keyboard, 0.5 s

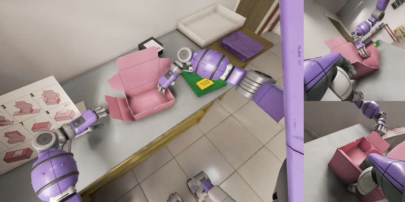R 42 630 415, -6 100 2, -82 -4 -58, 3, tips 17 36 124, 21 55 125, 4 53 124, -12 49 121. L -250 577 233, 32 87 38, -62 49 -61, 46, tips 15 -17 124, 21 -77 125, 4 -78 125, -12 -79 122. Base. Camera 1453, -5 87 49, 100 6 0

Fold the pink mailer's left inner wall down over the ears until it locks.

R> x3 thumb -3 -1 0 index 0 -1 -1 L> d53 r33 w33 i2 e7 l2
